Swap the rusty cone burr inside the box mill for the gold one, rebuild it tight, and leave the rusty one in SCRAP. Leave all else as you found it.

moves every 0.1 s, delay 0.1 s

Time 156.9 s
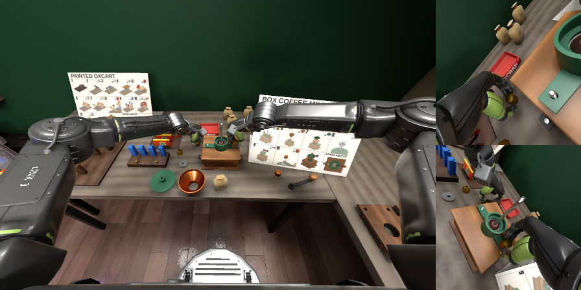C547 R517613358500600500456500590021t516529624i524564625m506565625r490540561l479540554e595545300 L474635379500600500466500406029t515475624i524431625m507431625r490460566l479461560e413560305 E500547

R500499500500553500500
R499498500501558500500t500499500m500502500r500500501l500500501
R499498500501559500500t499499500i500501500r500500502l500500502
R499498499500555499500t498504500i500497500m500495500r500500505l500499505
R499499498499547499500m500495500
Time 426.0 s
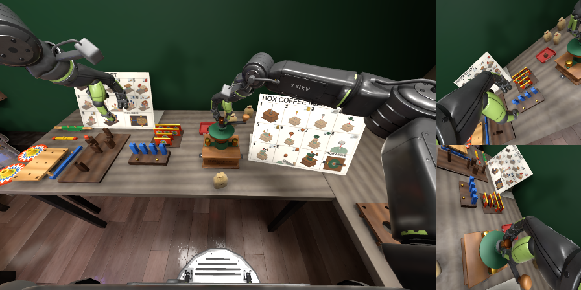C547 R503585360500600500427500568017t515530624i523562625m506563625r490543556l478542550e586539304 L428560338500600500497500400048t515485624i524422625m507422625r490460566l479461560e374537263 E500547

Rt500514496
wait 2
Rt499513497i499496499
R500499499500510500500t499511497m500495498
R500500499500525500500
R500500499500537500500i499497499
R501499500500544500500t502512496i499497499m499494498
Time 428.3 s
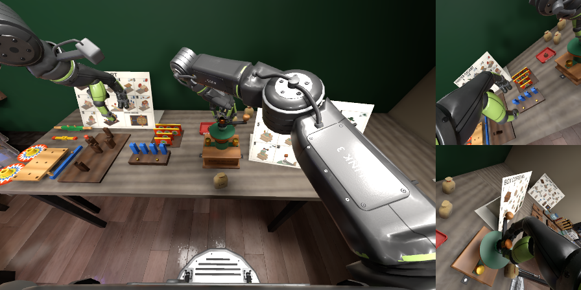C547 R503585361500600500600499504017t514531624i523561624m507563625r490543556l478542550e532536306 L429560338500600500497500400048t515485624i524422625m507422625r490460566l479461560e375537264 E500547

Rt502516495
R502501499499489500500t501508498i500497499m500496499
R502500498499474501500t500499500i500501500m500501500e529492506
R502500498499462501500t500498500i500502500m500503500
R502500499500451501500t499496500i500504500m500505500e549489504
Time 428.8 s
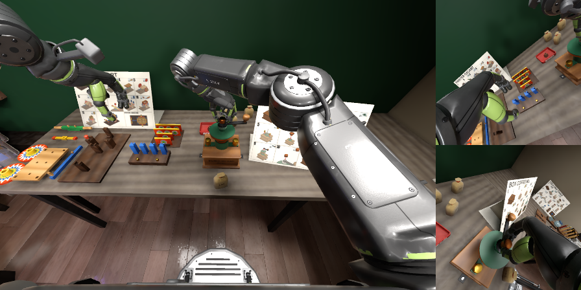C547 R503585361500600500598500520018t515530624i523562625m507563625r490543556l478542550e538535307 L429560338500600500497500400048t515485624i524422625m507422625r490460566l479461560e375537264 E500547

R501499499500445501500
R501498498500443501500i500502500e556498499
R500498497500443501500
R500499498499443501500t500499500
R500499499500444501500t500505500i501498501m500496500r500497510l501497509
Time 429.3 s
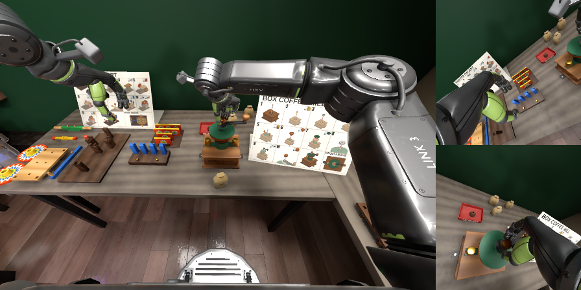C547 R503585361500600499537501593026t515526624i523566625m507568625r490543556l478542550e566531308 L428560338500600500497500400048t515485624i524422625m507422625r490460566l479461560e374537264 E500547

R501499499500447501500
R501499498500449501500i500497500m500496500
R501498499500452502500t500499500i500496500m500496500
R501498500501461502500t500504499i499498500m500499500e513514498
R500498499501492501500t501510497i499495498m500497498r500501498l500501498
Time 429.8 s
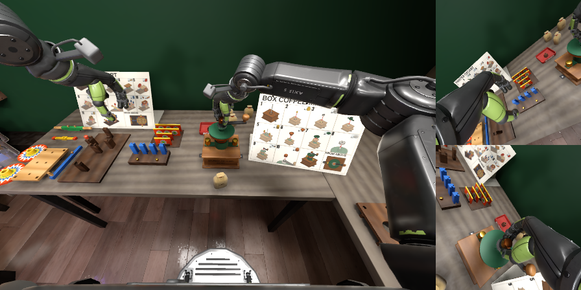C547 R503585361500600499439501579020t515528625i524564626m507563625r490540566l479539559e585540304 L428560338500600500497500400048t515485624i524422625m507422625r490460566l479461560e374537263 E500547

R500498498500526501500t502517495i499492497m499495497r500500497l501500497e493482499
R500498498500543501500t502517495i499492497m499494497l501500497
R500497499501548500500i499491497r500500497l501500498
R500497500501551500500r500500497l500500498
R500497500500554500500l500500498e453484506
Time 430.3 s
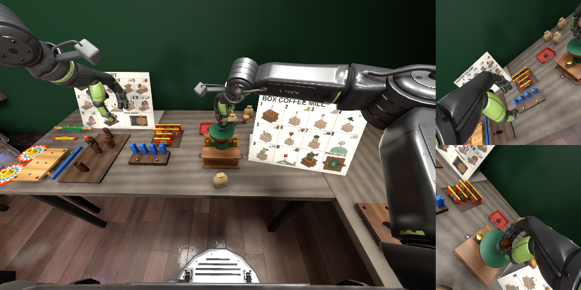C547 R503586360500600499481501598016t513531624i524563625m506562624r490540562l479539556e579533305 L428560338500600500497500400048t515485624i524422625m507422625r490460566l479461560e374537263 E500547

R501497500500557499500r500500497l500500498
R501497500500557499500
R501497500501557499500i498492498m500495499r500501497l500501498
R501497500501557499500e445520504
R501497499500553499500t506516495l500501498
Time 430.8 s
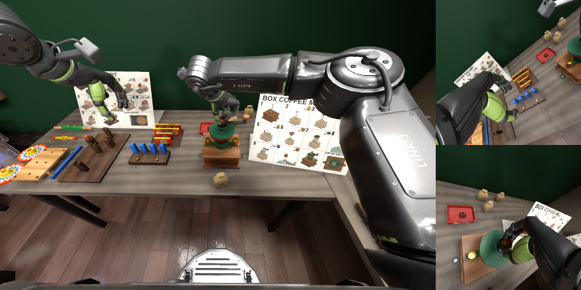C547 R503585361499600499575501566016t513531624i524562625m506562624r490540558l479540553e553529308 L428560338500600500497500400048t515485624i524422625m507422625r490460566l479461560e374537264 E500547

R502498499499546499500t506515496e449516495
R501497499500522499500t503507498i499496499m500498499
R501497499501488500500t499500500i500501500m500501500l500500501
R502498499501464501500t499497500i500502500m500502500e537493506
R502497500500451501500t499495500i500503500m500504500
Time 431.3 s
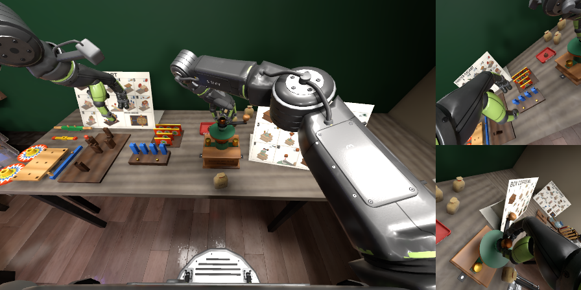C547 R503586360500600499598500522018t513531624i524564626m506563625r490541557l478541552e539535307 L429561338500600500497500400048t515485624i524422625m507422625r490460566l479461560e375537263 E500547

R501498499500445501500i500504500m500504500
R501499498500444501500
R501499498500444501500t500499500r500500501
R501499499500444501500t501499500m500501500r500498503l501499504
R501500499500445501500t502505501i500494500m501496501r500499509l501498507
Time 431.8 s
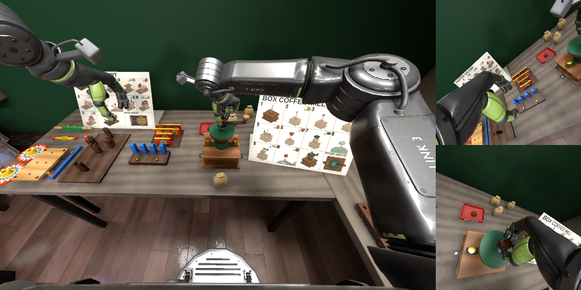C547 R503585361500600499535501594027t513526624i524568626m506567625r490541557l478541552e566531307 L428560338500600500497500400048t515485624i524422625m507422625r490460566l479461560e374537263 E500547

R501500499500448501500
R501499499500451501500t502505500i500494500m500495500
R501499499500454501500t501502499i500499499m500499499
R501499499500463501500t501508497i499496498m500497498r500501499l500501499
R501499499500494501500t500515496i499494498m500494497r500500497l500500498
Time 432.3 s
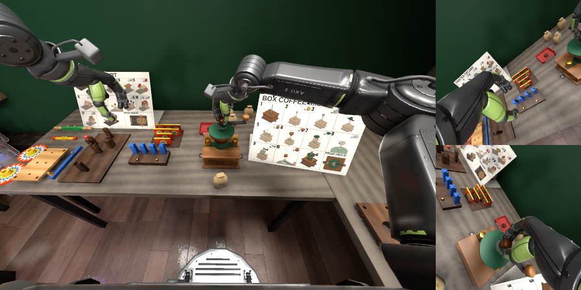C547 R503585360500600500443501582019t516529625i524563626m506564626r490540566l479539559e585539304 L428560338500600500497500400048t515485624i524422625m507422625r490460566l479461560e374537263 E500547

R501499500500527501500t500517495i499493498m500493497l501500497e492481499
R501499500500543500500t499514496i499495499m500494498r500500497l501500497
R501498500500548500500t500511497i499496499m500495498r500500497
R501498500500552500500t500513496i499495499m499494498l500500498e461481506
R502498500500555500500r499500497l500500498
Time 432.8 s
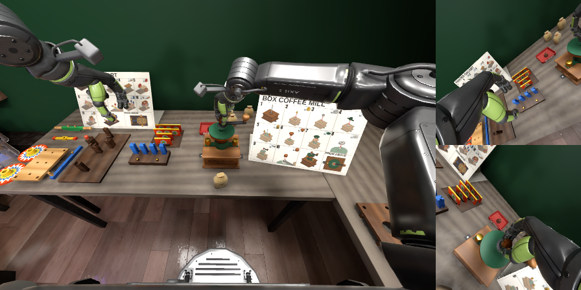C547 R503585360500600499480501598017t514531624i524561625m507564625r491540562l479539556e579532305 L428560338500600500497500400048t515485624i524422625m507422625r490460566l479461560e374537264 E500547

R502498500500556500500l500500498
R502498500500556499500r500501497l500501498
R502498499500556499500l500501498
R502498499500556499500t501515495m500493497r500501498e446519503
R502498498500552499500t502516495i499495498m500492497l500501499
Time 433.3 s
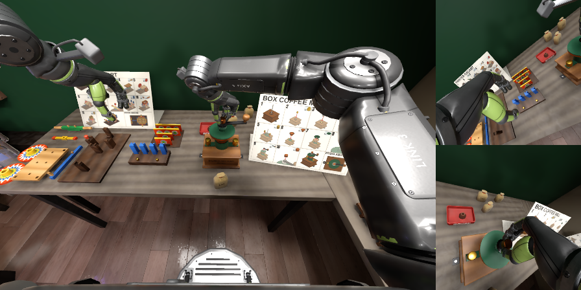C547 R503585361499600500582501558017t514530624i524561625m506563625r490541558l479540552e547532308 L428560338500600500497500400048t515485624i524422625m507422625r490460566l479461560e374537263 E500547

R502499498499546499500m500493497
R502498497500521500500t501507498i499498499m500496499e475505496
R502498497501487500500t500499500i500500501m499500500l500499500
R503498498500463501500t499497500i500502500m500502500r500500501e538493506
R502498499500451501500t499495500i500503500m500504500
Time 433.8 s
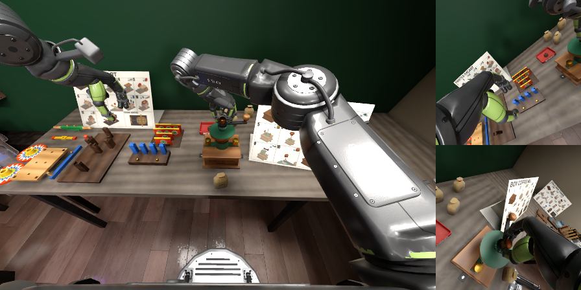C547 R503585360500600500598500522018t515530624i524562625m506564625r490541557l478541552e539534307 L429560337500600500497500400048t515485624i524422625m507422625r490460566l479461560e375537263 E500547

R501499500500445501500i500504499m500505500
R500499499500443501500i500503500m500503500
R500499499500444501500i500503500r500500502l501500502
R501499498500444501500t501499500i500502500r500498503l501499505
R501499498500445501500t501505500i500496500m500495500r500500508l501499507
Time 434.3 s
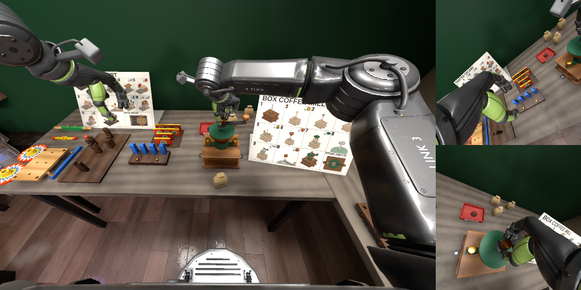C547 R503585361500600499535501594027t514525624i524567625m506568625r490541558l478540552e566531307 L428560338500600500497500400048t515485624i524422625m507422625r490460566l479461560e374537263 E500547

R501499499500448501500i500496500
R501499500500451501500i500496500m500495500
R501499500500454502500t500504500i500496500m500495500
R501499500501459502500t500503499i499498499m500498499
R501499499501475502500t501510497i499495498m500497498r500500497l500501498
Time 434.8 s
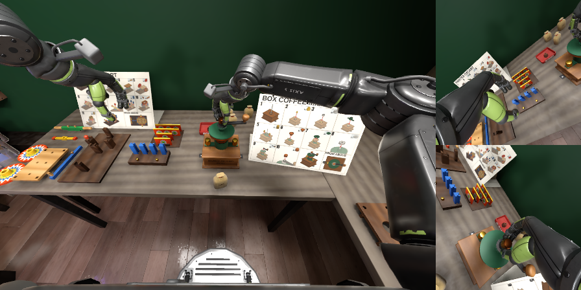C547 R503585360501600499443501582019t515529624i524564625m506563626r490541566l479539559e584539304 L428560338500600500497500400048t515485624i524422625m507422625r490460566l479461560e374537263 E500547

R501499499t501516495i498493498m500495497l500500497
hold
Rt501513496r500500497l501500498
R500498499500503500500t500510497i499494498m500496499l501501498e498494500
R500498499500518499500r500500497l501501498
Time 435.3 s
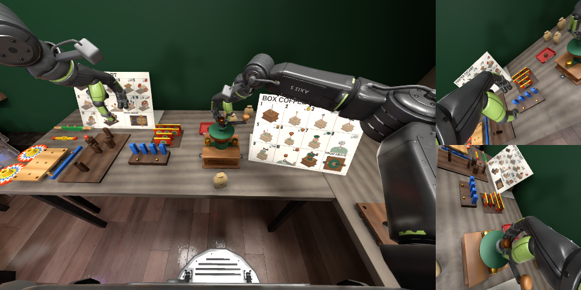C547 R503585360499600500427500568017t515531624i523563625m506562624r490540563l479539556e586542304 L428560338500600500497500400048t515485624i524422625m507422625r490460566l479461560e374537263 E500547

R500498499500535499500r500500497l500500498
R501498499500547500500l500500498e482491505
R501497499500552500500t502512496r500501497l500500498
R501497500500555500500t503514496i499493498m500494498l500501498
R501497500500556499500t503515496i499492498m500493497
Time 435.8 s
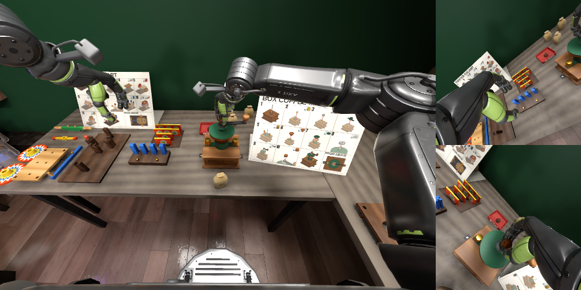C547 R503585360499600499483501599017t514531624i523563625m506562625r491541559l479540553e579536306 L428560338500600500497500400048t515485624i524422625m507422625r490460566l479461560e374537263 E500547

R501497499500557499500r499501498l500501499
R501497499500557499500t503516495m500494497l500501499e444495504
R501497499500556499500r499501499
R501497499500556499500e444513500
R502497499500551499500
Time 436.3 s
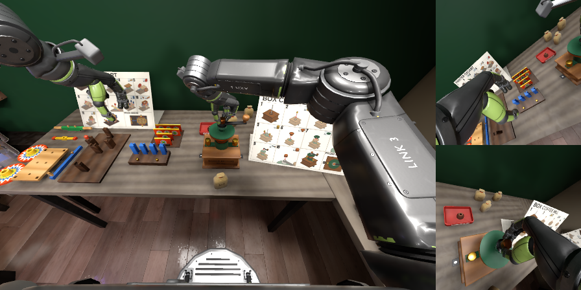C547 R503585360499600499578501563017t513531624i524562625m506562625r490542556l478541551e552533309 L428560338500600500497500400048t515485624i524422625m507422625r490460566l479461560e374537263 E500547

R502498498499543499500t504513496i499494498m500494498e450506491
R502497498500515500500t502506499i499497499m500498499
R501497498500482501500t500499500i500501500m500501500
R502497499500460501500t500497500i500502500m500502500e539493506
R502498499500450501500t499495500i500504500m500504500
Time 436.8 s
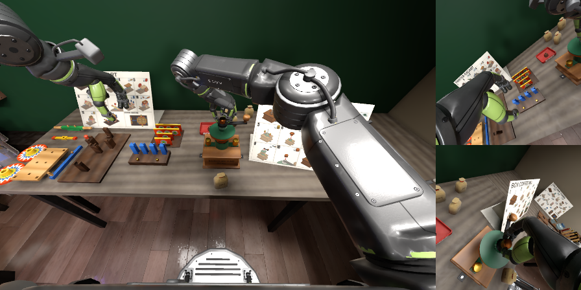C547 R503585360500600499597500525018t514530624i524563625m506563625r490542556l478541551e540533307 L429560338500600500497500400048t515485624i524422625m507422625r490460566l479461560e375537263 E500547

R501499499500445501500i500504500m500504500
R500499499500444501500
R500500498500444501500t500499500i500502500r500499502l500499501
R501500498500444500500t502502500i500499500m500499500r500499504l500498505
R501500498500446500500t502505500i500495500m500495500r500498510l501498509
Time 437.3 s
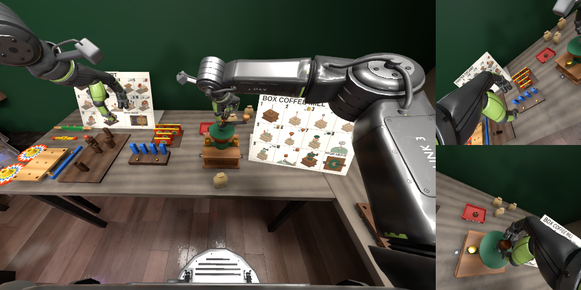C547 R503585361500600499531501595028t513525624i524568625m506568625r490542557l478541551e567531307 L428560338500600500497500400048t515485624i524422625m507422625r490460566l479461560e374537263 E500547

R501500499499449501500r500499508l501499507
R501500499499451501500t500504500i500495500m500495500
R501500499500454501500t500501500i500496500m500499500
R501500500500469502500t500504499i499498499m500497499
R501499500500503501500t501511497i499495498m500494497r500500497l500500498
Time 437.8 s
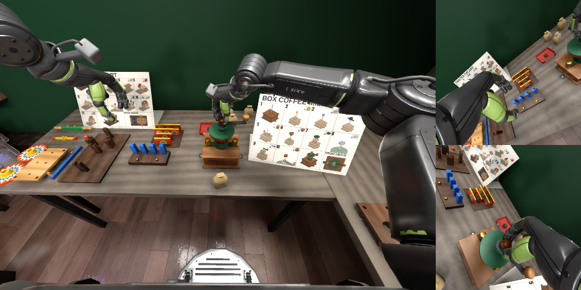C547 R502585360501600499440501580019t515529624i524562626m506564626r490540566l479539559e585539304 L428560338500600500497500400048t515485624i524422625m507422625r490460566l479461560e374537263 E500547

R501499499500534500500t500517494i498493497m500492496
R501499499500548500500t500515495i499494498m499494497r500500497l501500497e479487505
R501499500500553500500t501512497i499495499r500500497l501501497
R501498500500555500500t501513496m499492497
R502498500500556500500t502514496i499494498r500500497l500500498
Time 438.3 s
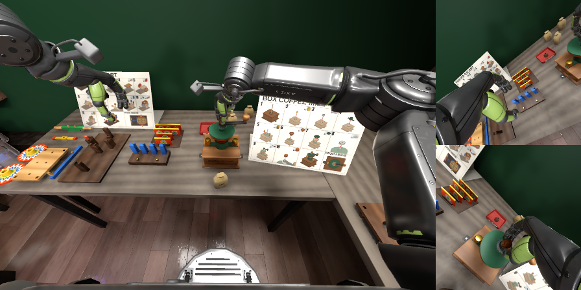C547 R503585360500600499489501599016t515531624i524561625m506563625r490540562l479539556e577535306 L428560338500600500497500400048t515485624i524422625m507422625r490460566l479461560e374537263 E500547

R502498500500557500500t501511497i499496499m500494498r500501497l500500498
R502498499500557499500t501510497i499497499m500495498l500500498
R502498499500556499500t501511497r500501497l500501498e444513504
R502498498500554499500t501510497l500501498
R502499498500549499500r500501498e447508494
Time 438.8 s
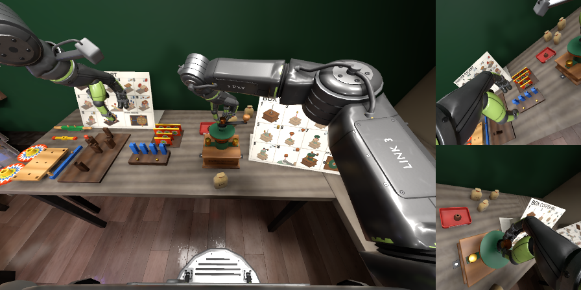C547 R503585361499600499582501558017t514530624i523561625m506563625r490541558l478540553e551535309 L428560338500600500497500400048t515485624i524422625m507422625r490460566l479461560e374537263 E500547

R502499497500536499500t501507498i500498499m500496499e456497491
R502498498500504500500t500502500i500499500m500499500r500500501l500500501
R502498498500474500500t500498500i500501500m500501500e524493504
R502498499500455501500t499496500i500503500m500503500
R502499499500447501500t499496500i500504500m500505500
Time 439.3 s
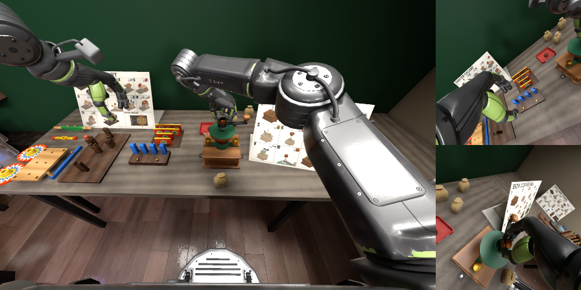C547 R503585360500600499596500529019t516529624i524563625m506564625r490541558l478541552e541534308 L429560338500600500497500400048t515485624i524422625m507422625r490460566l479461560e375537263 E500547

R501499499500444501500m500504500
R500499499500444501500i500503500r500499502l500499501e553502498
R500499499500444501500r500498503l501498503
R501499499500444501500t500505500i500495500m500495500r500499508l501498507
R501499499501446501500i500496500
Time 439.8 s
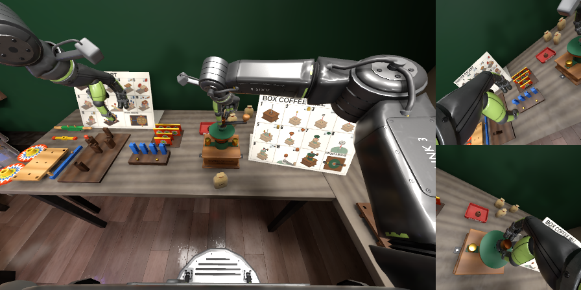C547 R503585361500600498525502597028t515526624i524567625m506569625r490540560l478540554e569531307 L428560338500600500497500400048t515485624i524422625m507422625r490460566l479461560e374537263 E500547

R501499499500450501500i500495500m500495500
R501499499500453501500t501500500i500499500m500499500e524514495
R501499500500455502500t501506498i499497499m500498499r500500499l500501499
R501499500500467502500t501513496i499494498m500495497r500500497l501500497
R501499500500485501500t501516495i499492498m500493497
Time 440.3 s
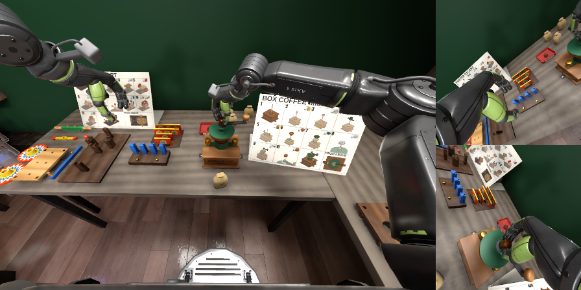C547 R502585360501600499436501577020t515529624i524563625m506564625r490540566l479539560e585539304 L428560338500600500497500400048t515485624i524422625m507422625r490460566l479461560e374537263 E500547

Rr500500497l501500497
Rt499515496r500500497l501500497
Ri499494498r500500497
R501499499500512500500t499516495m500494498r500500497l500500498
R502499500500530500500r500500497l500500498
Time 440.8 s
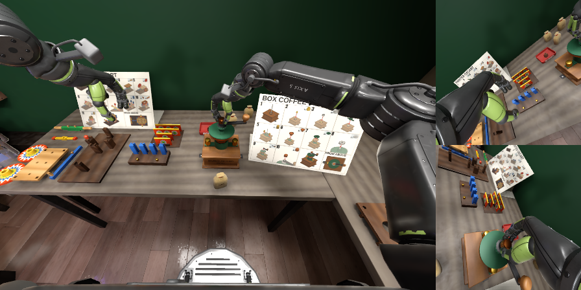C547 R502585360500600499427501568016t516530624i524561625m506563625r490540561l480539555e586541304 L428560338500600500497500400048t515485624i524422625m507422625r490460566l479461560e374537263 E500547

R502500500500543500500e487489503
R501499500500550500500m500493497r500501498l500501498
R501499500500554500500
R502499500500555499500
R502499500500556499500r499501499l500501499
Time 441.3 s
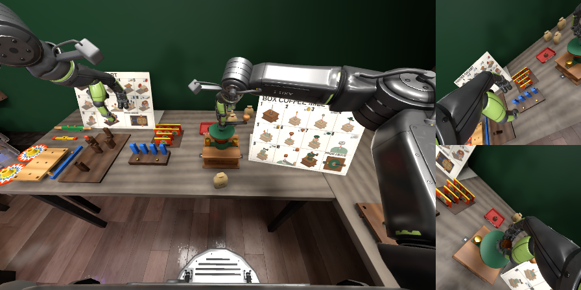C547 R503585361499600499496501600016t514531624i524561625m506563625r491540558l479540552e576534306 L428560338500600500497500400048t515485624i524422625m507422625r490460566l479461560e374537264 E500547

R502499500500557499500
R502498500500557499500
R502498499500557499500t503515495r500501499l500501499
R502499499500553499500
R502499498499547499500e447510493
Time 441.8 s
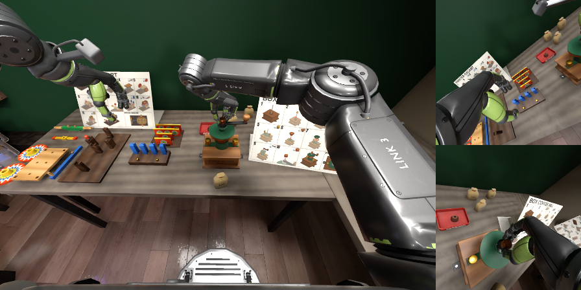C547 R503585361499600500585501552016t513531624i524561625m507563625r490541557l478541551e549534309 L428560338500600500497500400048t515485624i524422625m507422625r490460566l479461560e374537264 E500547

R502499497499528500500t502509498i499497499m500496499e466501493
R502498498500494500500t500501500i500499500m500499500
R502499498500467501500t499498500i500502500m500502500e534493505
R502498499500453501500t499496500i500504500m500504500
R501499499500446501500t499497500m500504500
